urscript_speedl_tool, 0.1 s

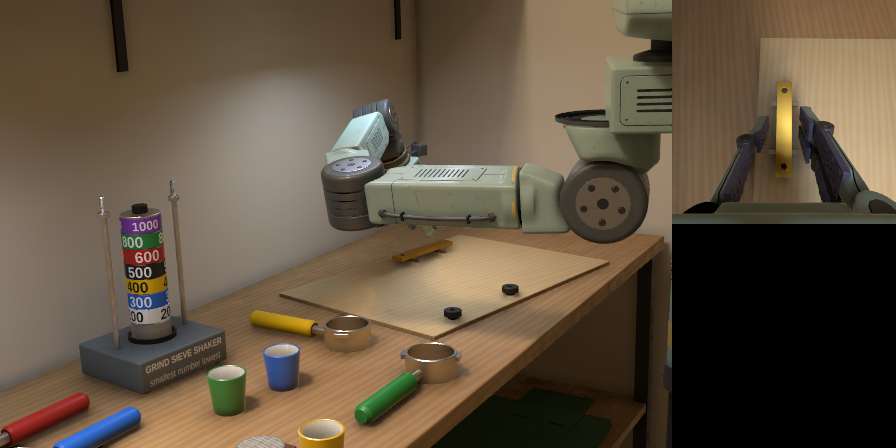R 148 431 1802, 34 87 34, 71 0 -71, 39. Base. Camera 509, -1 23 97, 100 5 0

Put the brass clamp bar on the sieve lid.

speedl(in_tool([-0.017, 0.000, 0.037, 0.00, 0.00, 0.00]), a=5)
rq_move(173)
set_base([0.000, 0.000, 0.00])
